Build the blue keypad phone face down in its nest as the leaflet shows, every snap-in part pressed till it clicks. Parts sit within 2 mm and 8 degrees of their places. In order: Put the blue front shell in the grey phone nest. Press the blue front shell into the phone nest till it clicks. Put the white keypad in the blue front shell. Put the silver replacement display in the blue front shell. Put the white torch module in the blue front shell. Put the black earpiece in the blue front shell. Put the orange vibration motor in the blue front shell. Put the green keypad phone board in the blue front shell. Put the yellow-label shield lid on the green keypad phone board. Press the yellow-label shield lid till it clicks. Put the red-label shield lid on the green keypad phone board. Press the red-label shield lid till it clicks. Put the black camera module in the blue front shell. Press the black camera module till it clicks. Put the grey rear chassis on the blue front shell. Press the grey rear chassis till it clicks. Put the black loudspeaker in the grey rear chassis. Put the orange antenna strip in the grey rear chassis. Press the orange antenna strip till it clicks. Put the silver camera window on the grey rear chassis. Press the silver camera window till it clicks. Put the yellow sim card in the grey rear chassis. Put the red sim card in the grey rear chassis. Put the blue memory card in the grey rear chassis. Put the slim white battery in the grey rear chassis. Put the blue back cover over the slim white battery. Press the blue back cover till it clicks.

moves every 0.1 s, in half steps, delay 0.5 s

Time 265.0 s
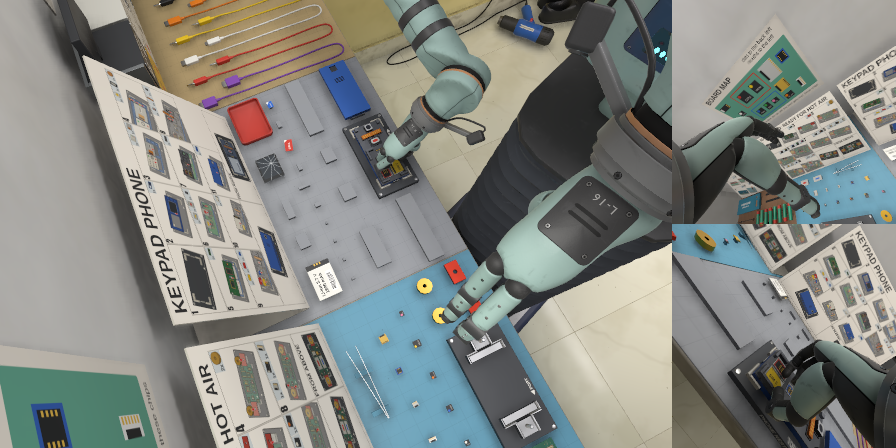C570 R520695354491599508414496448007t514525590i515553592m506536562e513629427 L525584273500600500572500570080t513510603i518411604m503410605e609541256

R499482507t500501500
R499488504i500501500m500501501
hold
hold
Rm500500501
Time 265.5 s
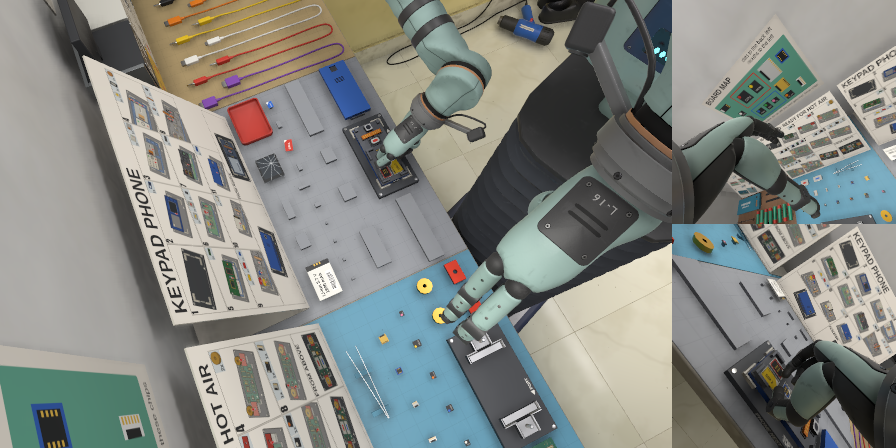C570 R519693355491599508414496448006t514525590i515552592m505536561e512627428 L525584273500600500572500570080t513510603i518411604m503410605e609541256

R503496500i500499500
R503486500
R503476500
R503482500
hold
hold
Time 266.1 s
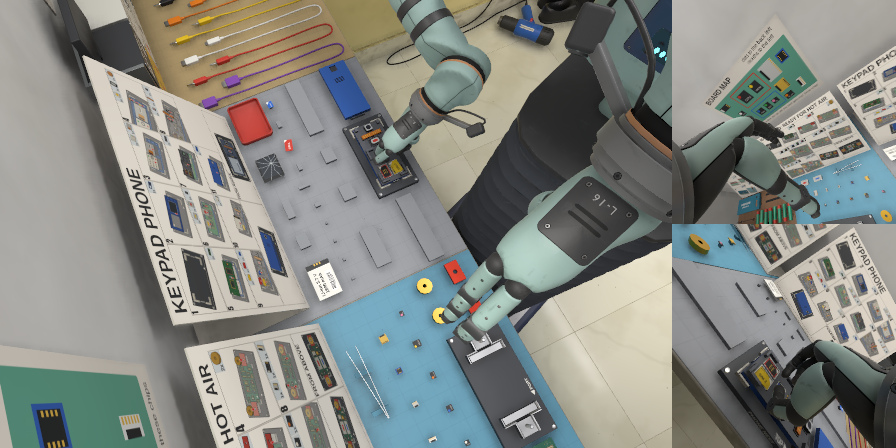C570 R519692355491599508414496448006t514526590i515553592m505537562e512626428 L525584273500600500572500570080t513510603i518411604m503410605e609541256

hold
Rt510505502i500504502m500499504
Rt529519500i499530508m499508525
Rt538533490i501552501m498543542
Rt529543478i507556488m499581525
Rt508545471i507538481m500579499
Rt493532478i506517487
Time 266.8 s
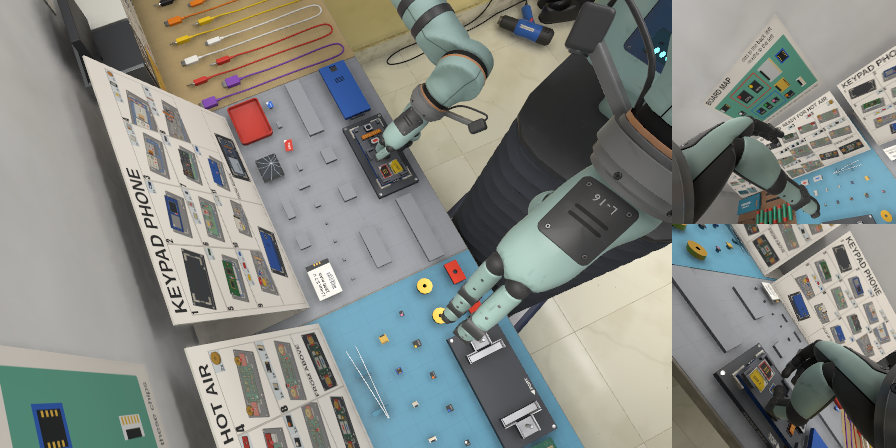C570 R519689355491599508414496448006t514526590i515553592m505536562e511625429 L525584273500600500572500570080t513510603i518411604m503410605e609541256

Rt488517488i503503497
Rt494502500i498490510m500501499
Rt497489508i493466522m499465515
Rt492475512i492440522m500426503
Rt482465508i496436510m502422471
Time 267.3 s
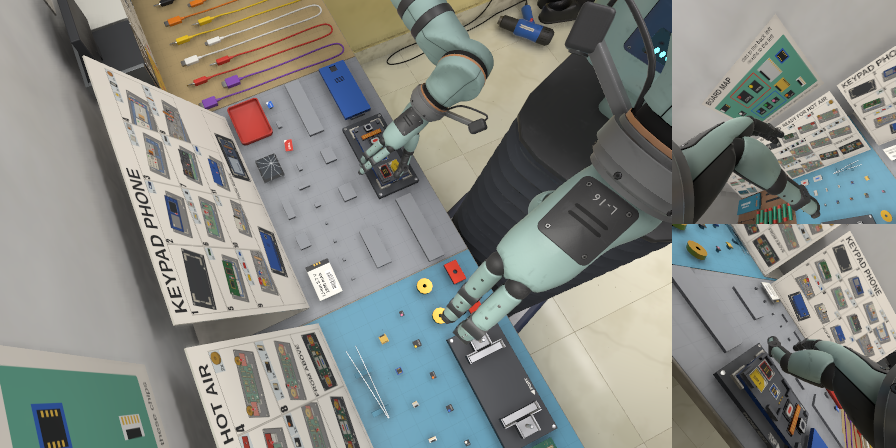C570 R519689355491599508414496448028t559571572i519614588m503609601e511625429 L525584273500600500572500570080t513510603i518411604m503410605e609541256

Rt475463498i500457501m502452461
Rt480476496
Rt488485495i500495499
Rt494494498m500499495
R504496501500498500500i500497499m500500496
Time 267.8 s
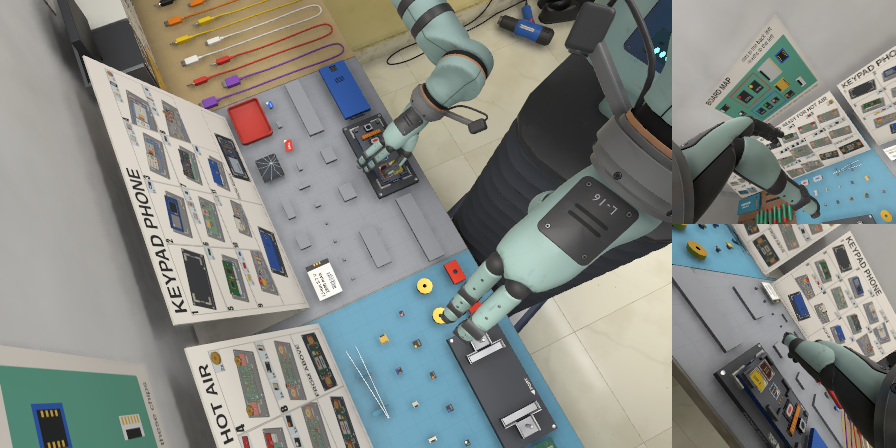C570 R519689355491599508414496448000t545576571i515586605m503585605e511625429 L525584273500600500572500570080t513510603i518411604m503410605e609541256

R506496503496486502500t498498499i501496499m500500497
R508498500492472503500
R511500499486458506500
R513502501482446505500e491436522
R514502502479440502500e493430523
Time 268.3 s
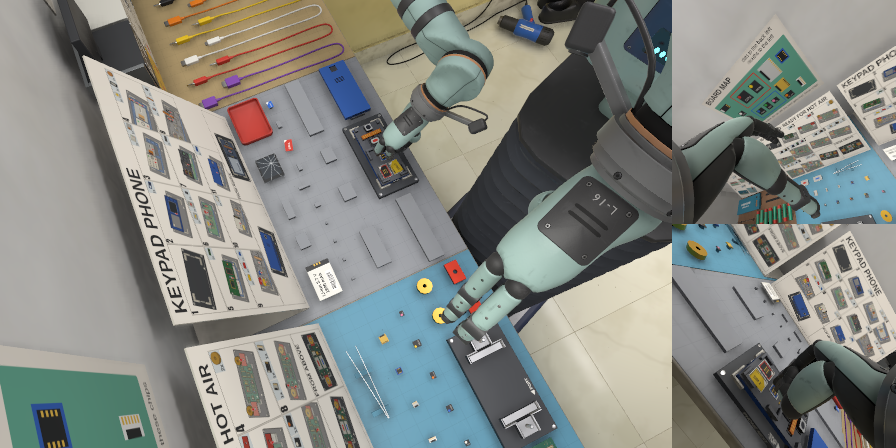C570 R519689355491599508415496448000t519539568i514544606m505537565e511625429 L525584273500600500572500570080t513510603i518411604m503410605e609541256

R513502504479442502500e497440519
R511500502484454499500
R510500501489468498500
R506504500493482499500
R501506501
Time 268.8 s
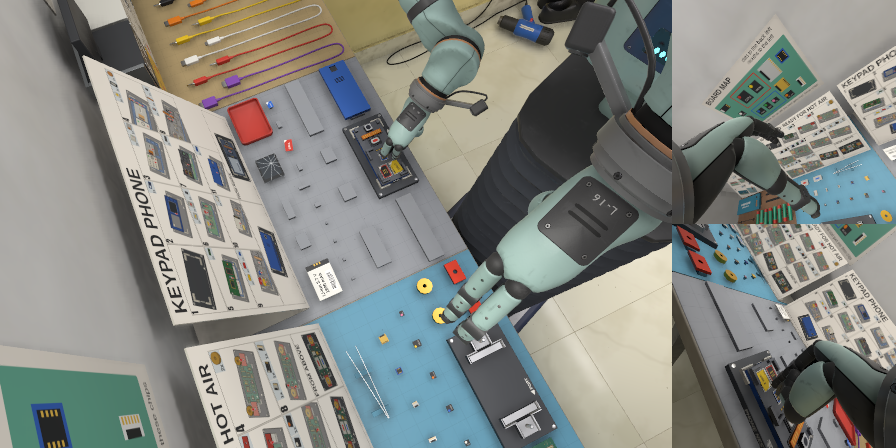C570 R521689355487599495434487426000t517537567i515541605m505537563e510615433 L525584274500600500572500570080t513510603i518411604m503410605e609541256

R503504500
R503502500
R501502499
hold
R501498499i499500500
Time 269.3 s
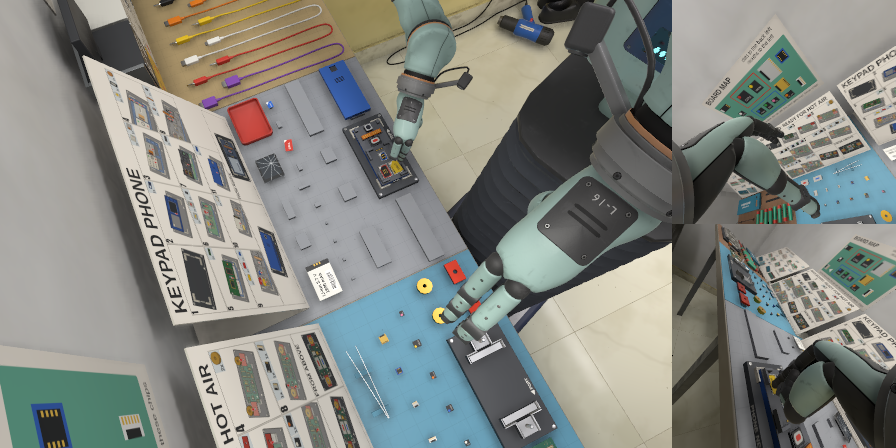C570 R523691355491597478466476409000t517537567i515540605m505537563e510605436 L525584273500600500572500570080t513510603i518411604m503410605e609541256

hold
R499496499
R499496499
hold
hold
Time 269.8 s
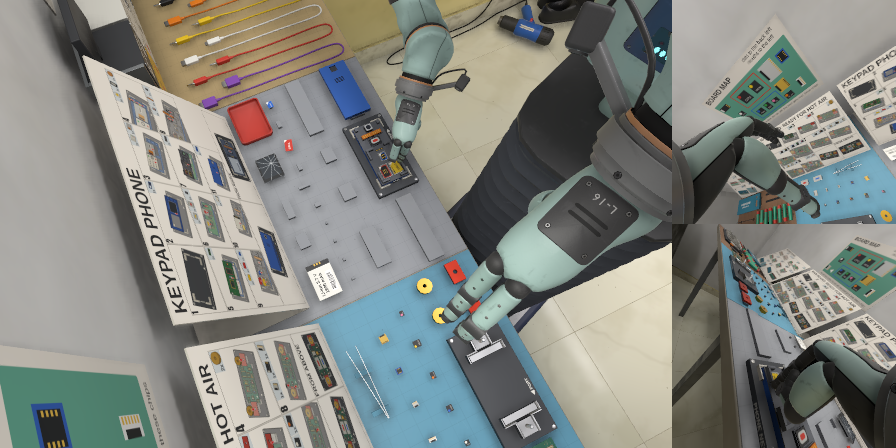C570 R523692355491597478466476409000t517537567i515540604m505537563e510606436 L525584274500600500572500570080t513510603i518411604m503410605e609541256

R503494500
R503488500501500499500
R496482504507500498500
R488480508511500497500
R481486509515500495500
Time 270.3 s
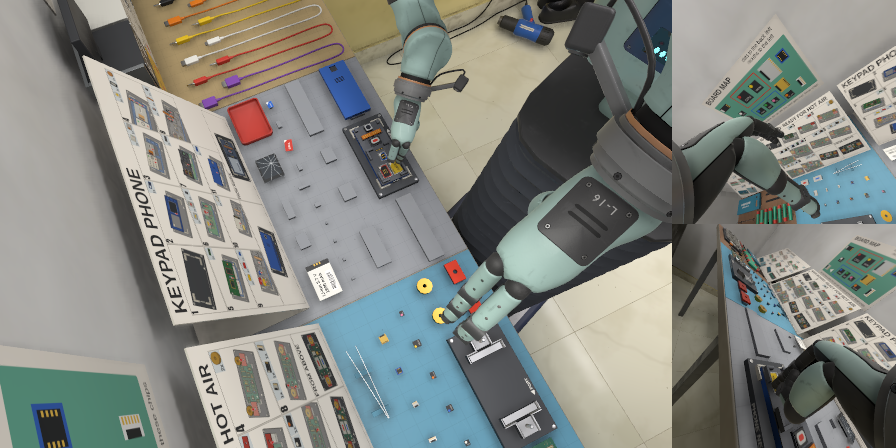C570 R522692355491597478466476409000t517537567i514540604m505537563e510606436 L525584273500600500572500570080t513510603i518411604m503410605e609541256

R476492508518500495500
R486496506513500495500
hold
hold
R503496500
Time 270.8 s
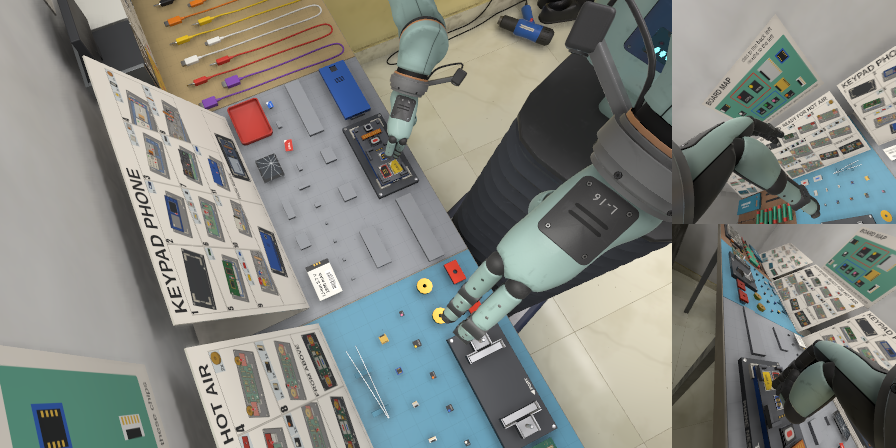C570 R520689356494598484465483408000t517537567i514540605m505537563e509602436 L525584274500600500572500570080t513510603i518411604m503410605e609541256

R503496500499500501500
R508500500492500503500
R515504498485500505500
R518504498483500506500
R517504499483500506500
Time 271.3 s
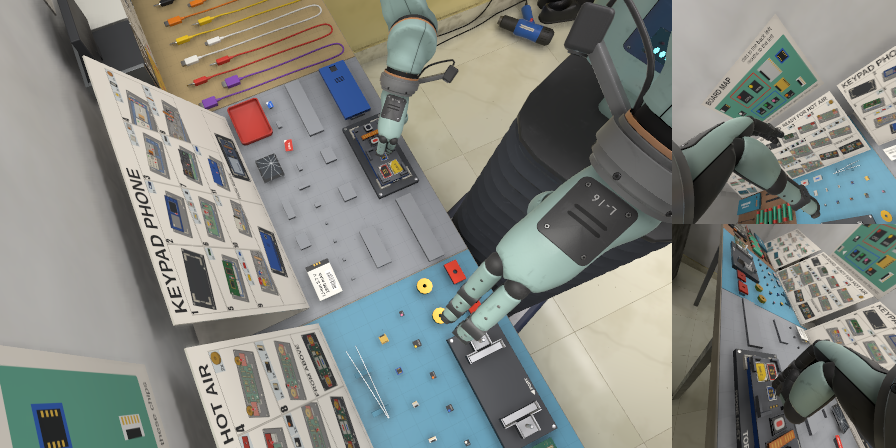C570 R517689357497600491465490407000t517537567i514540605m505537563e507597434 L525584274500600500572500570080t513510603i518411604m503410605e609541256

R511504499490500505500
R506506500
R503506500
R503504500
hold
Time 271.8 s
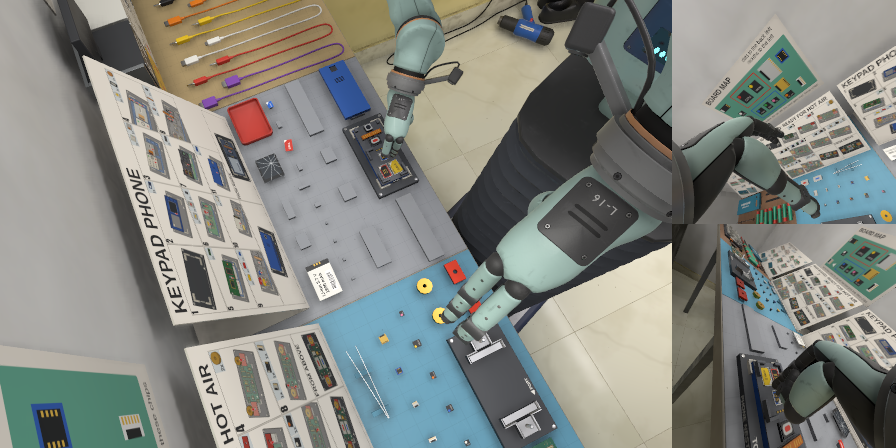C570 R520690357493598480466479408000t517537567i514540605m505537563e509601436 L525584273500600500572500570080t513510603i518411604m503410605e610541256

R503500500
R504498498
hold
R504498496
hold
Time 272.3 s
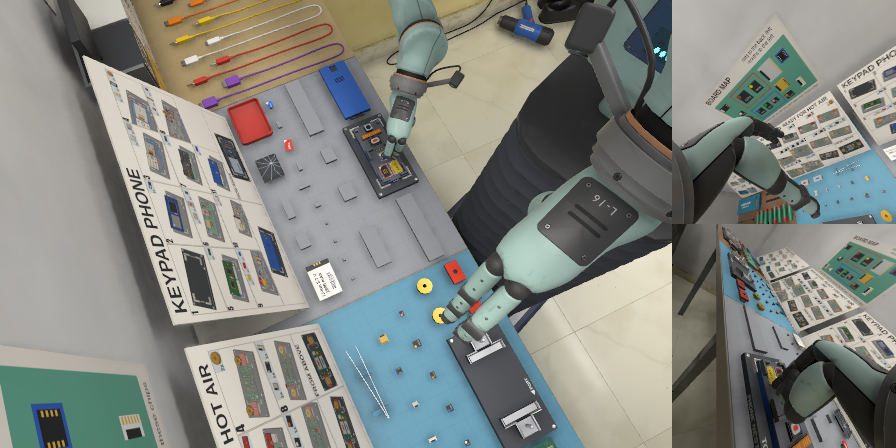C570 R520692357491597478466476409000t517537567i514540605m505537563e511605437 L525584273500600500572500570080t513510603i518411604m503410605e609541256

hold
R503496500
R503492500
R500488503
R493484505504500498500
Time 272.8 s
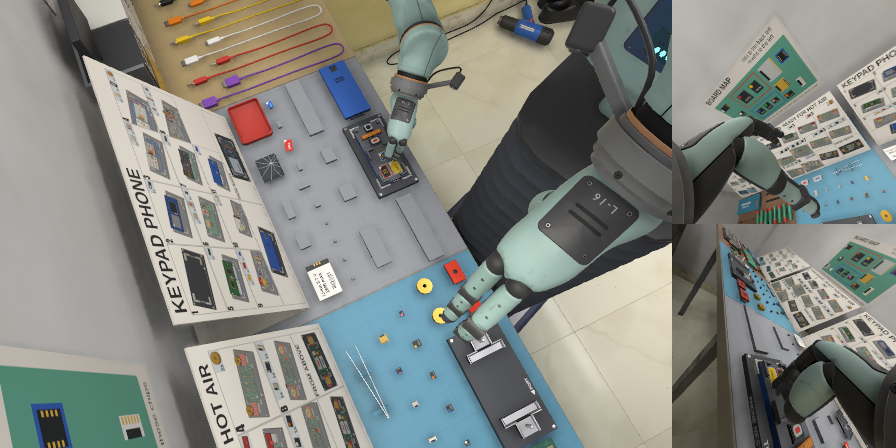C570 R521692356492597478466476409000t517537567i514540605m505537563e510605437 L525584274500600500572500570080t513510603i518411604m503410605e609541256

R489480506511500497500
R482484508517500494500
R479492508518500492500
R487494505511500497500
hold
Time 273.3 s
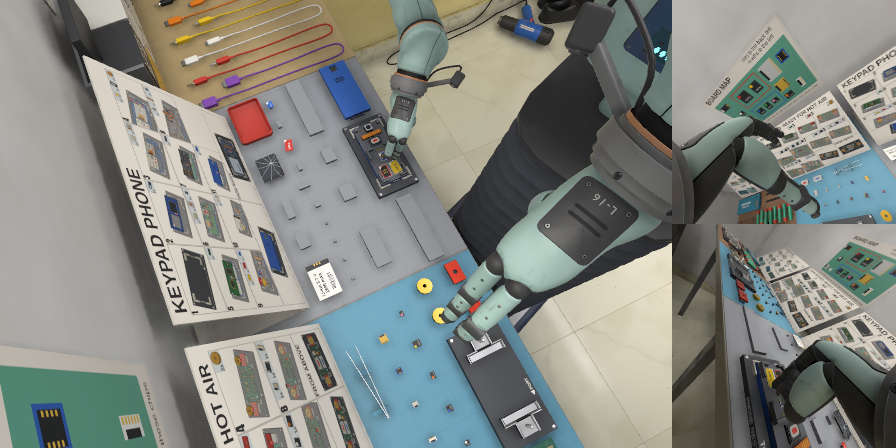C570 R520691356492597478466477409000t517537567i514540605m505537563e510604437 L525584274500600500572500570080t513510603i518411604m503410605e609541256

hold
R503498500500500500500
R503498500
R504498498
R515500487493500502500
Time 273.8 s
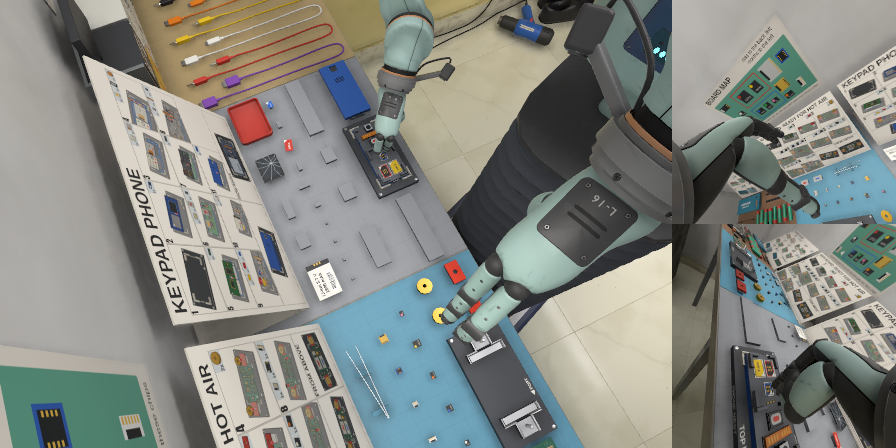C570 R516689358496599490465489407000t517537567i514540605m505537563e508597435 L525584273500600500572500570080t513510603i518411604m503410605e609541256

R529504475485500505500
R533506470483500506500
R530504473485500508500e504544496
R519504485490500505500
R507506495
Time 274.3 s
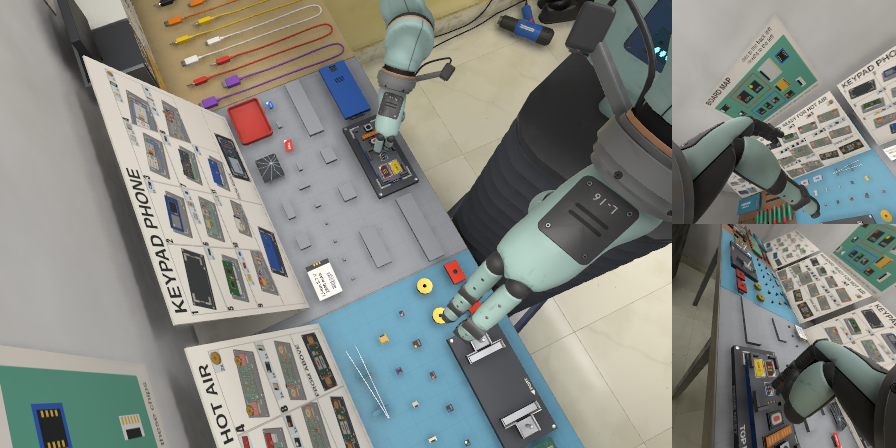C570 R516689358496599489465489407000t517537567i514540605m505537563e508597435 L525584274500600500572500570080t513510603i518411604m503410605e610541256

R503508500
R503504500
R503500500
R503500500
R500500500
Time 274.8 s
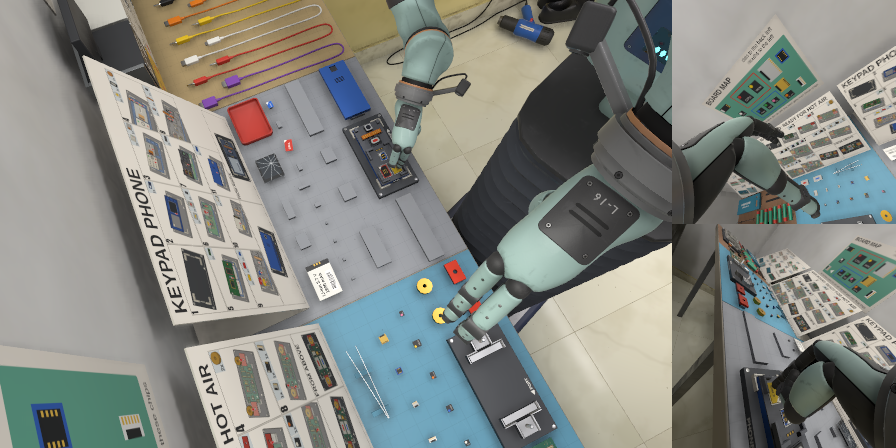C570 R522691351491597477466476409000t517537567i514540605m505537563e509607435 L525584274500600500572500570080t513510603i518411604m503410605e610541256

R499498499
R497498497
hold
hold
Ri500501500
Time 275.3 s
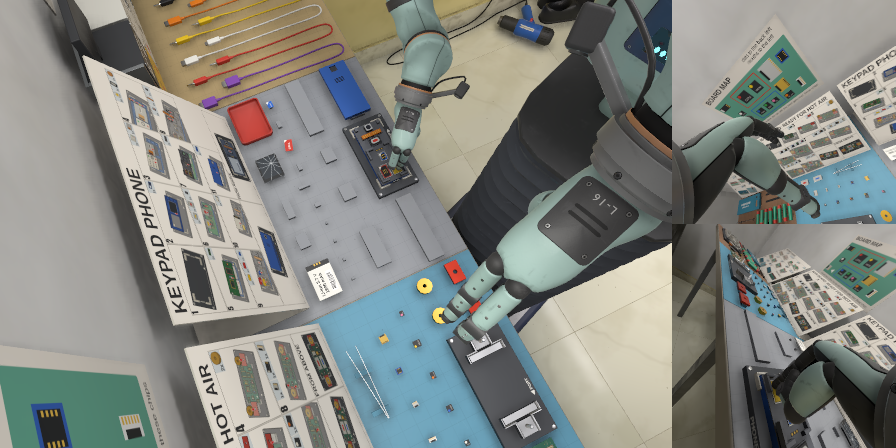C570 R522692351491597477466476409000t517537567i514540604m505537563e509609434 L525584274500600500572500570080t513510603i518411604m503410605e609541256

R503494500
R503490500
R506492503
R509496502i500501500
R507500501
R503502500i500501500
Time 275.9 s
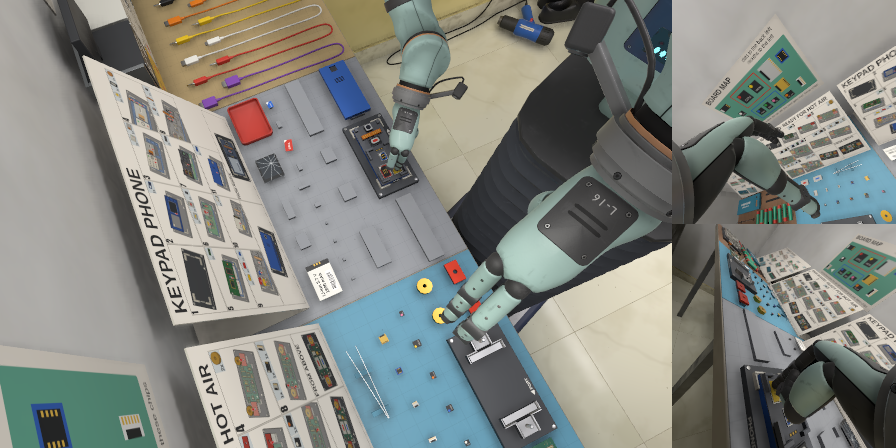C570 R522692351492597478466476409000t517537567i515539604m505537563e509609434 L525584273500600500572500570080t513510603i518411604m503410605e609541256

R503502500i500501500
R503500500
R501498499
R499498499
R499498499
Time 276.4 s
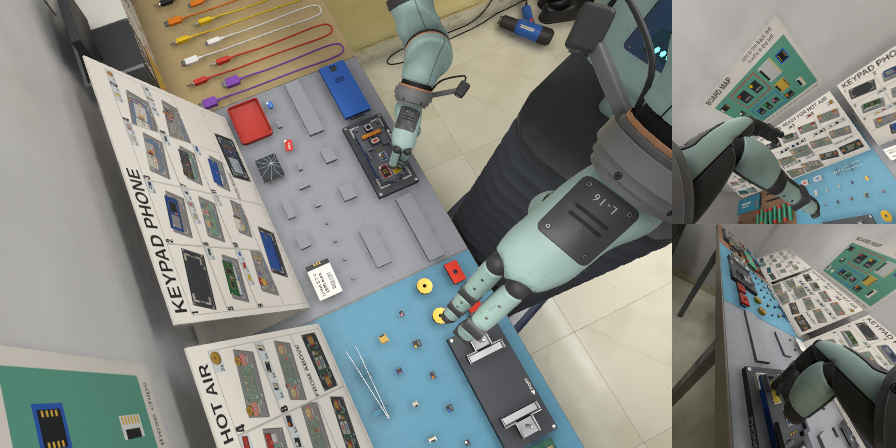C570 R522692351491597478466476409000t517537568i515537604m505537563e509608435 L525584273500600500572500570080t513510603i518411604m503410605e609541256

R499496499
Ri499502501
Ri499501501
R503494500
R504490501i500503501
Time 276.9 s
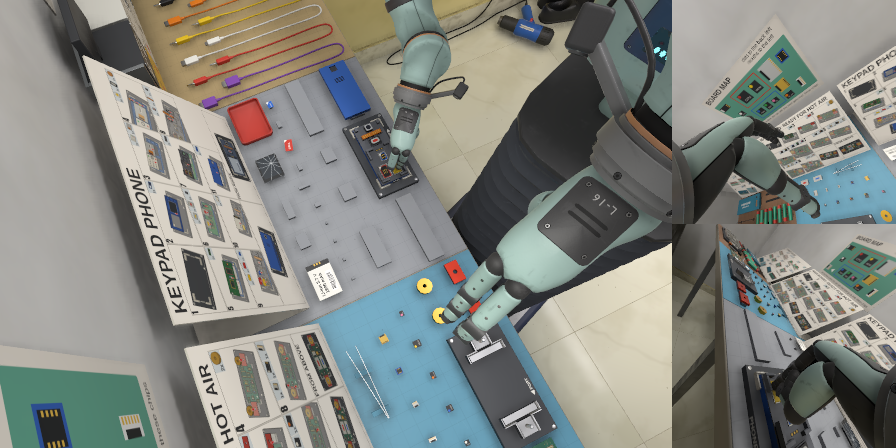C570 R522693351492597478466476409000t517536568i515537603m505537563e509609434 L525584273500600500572500570080t513510603i518411604m503410605e609541256

R507492501
R509496502i500502501
R506500503
R503502500
R503502500
